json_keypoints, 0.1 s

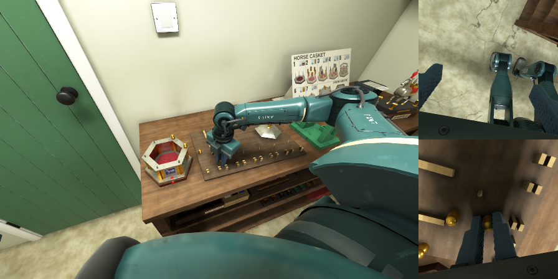R 398 -260 26, 0 -1 -100, -96 -29 0, 13. L 304 263 233, 1 0 -100, 0 -100 0, 110. Base. Head -29 43. Camera 101 -41 484, 63 -36 -69, -49 -87 0
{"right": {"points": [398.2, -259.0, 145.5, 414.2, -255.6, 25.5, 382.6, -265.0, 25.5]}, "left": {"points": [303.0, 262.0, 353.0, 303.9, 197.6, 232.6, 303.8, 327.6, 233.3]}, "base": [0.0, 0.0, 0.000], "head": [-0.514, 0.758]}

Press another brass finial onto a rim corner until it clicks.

{"right": {"points": [398.3, -258.9, 145.6, 408.1, -257.2, 25.6, 388.7, -263.0, 25.6]}, "base": [-0.2, -0.2, 0.000]}
